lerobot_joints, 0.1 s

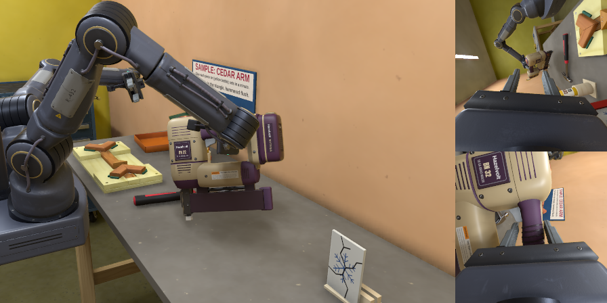R joints 37 25 6 94 53 78 -32, 491 -269 1121, 34 89 -30, 17 26 95, 54. L joints 59 59 64 61 10 112 -28, 455 312 1135, -30 -95 -10, 32 0 -95, 47. Torso joints 569. Base. Camera -44 -1178 1411, 49 81 -31, 86 -52 1
{"right_j1.pos": 37.0, "right_j2.pos": 25.1, "right_j3.pos": 5.8, "right_j4.pos": 93.7, "right_j5.pos": 52.8, "right_j6.pos": 77.5, "right_j7.pos": -31.9, "right_grip.pos": 49, "left_j1.pos": 58.9, "left_j2.pos": 59.1, "left_j3.pos": 63.5, "left_j4.pos": 60.6, "left_j5.pos": 10.3, "left_j6.pos": 111.7, "left_j7.pos": -27.8, "left_grip.pos": 42, "t1.pos": 569.1, "forward.pos": 0.0, "left.pos": 0.0, "turn_left.pos": 0.0}

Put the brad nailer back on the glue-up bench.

{"right_j1.pos": 38.1, "right_j2.pos": 30.2, "right_j3.pos": 4.2, "right_j4.pos": 81.8, "right_j5.pos": 50.2, "right_j6.pos": 83.0, "right_j7.pos": -26.6, "right_grip.pos": 40, "left_j1.pos": 57.4, "left_j2.pos": 59.6, "left_j3.pos": 66.6, "left_j4.pos": 62.8, "left_j5.pos": 3.8, "left_j6.pos": 108.5, "left_j7.pos": -35.7, "left_grip.pos": 38, "t1.pos": 569.6, "forward.pos": 0.0, "left.pos": 0.0, "turn_left.pos": 0.0}
